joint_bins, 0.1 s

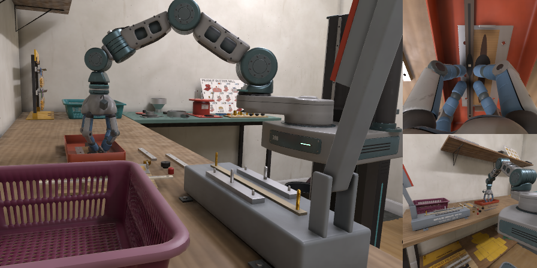R joints 52 -22 50 75 0 55 23, 575 -373 27, 0 0 -100, 59 -81 0, 26, tips 0 -23 158, 22 0 158, 0 23 158, -22 0 157. Torso joints 533. Camera 871 664 230, -54 -83 -15, -84 54 3

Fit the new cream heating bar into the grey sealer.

128 128 125 128 128 131 128 40 128 129 128 128 128 128 128 128 128 128 128 128 128
